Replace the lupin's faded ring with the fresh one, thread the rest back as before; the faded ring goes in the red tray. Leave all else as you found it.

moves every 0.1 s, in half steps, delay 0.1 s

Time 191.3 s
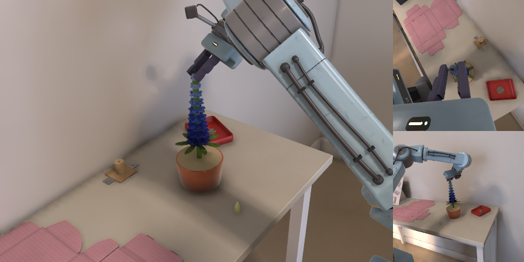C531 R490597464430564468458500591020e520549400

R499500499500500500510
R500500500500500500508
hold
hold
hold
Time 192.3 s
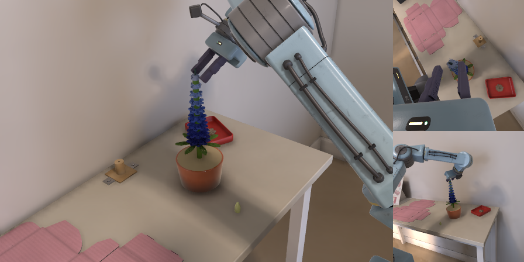C531 R494597466430564468458500591033e522549403

R535560484e493508502
R529580464
R522590454
R523588456
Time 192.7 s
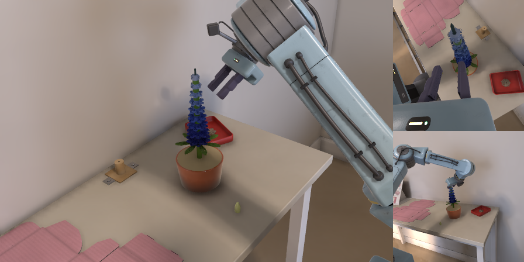C531 R501607465430564468458500591033e522550404

R523586456
R523590453e475528503
R523590453e473534508
R522588454e478534512
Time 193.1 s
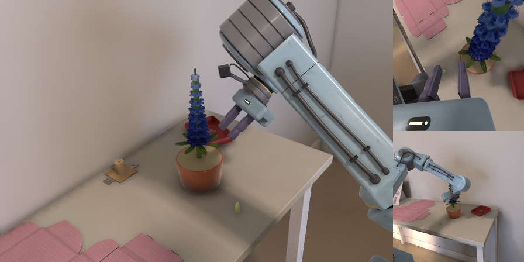C531 R507629453430564468458500591033e517554403

R522584454e480536515
R520582456
R519570463
R515554473
